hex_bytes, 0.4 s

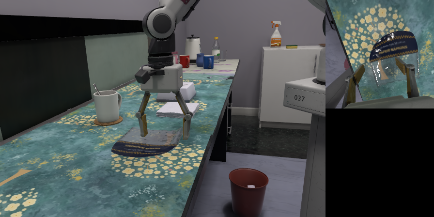R -7 265 668, 1 100 -1, -96 1 30, 105. Camera 300, -1 28 96, 100 4 0

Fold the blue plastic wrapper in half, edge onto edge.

8187C68C88047FD7AB43D
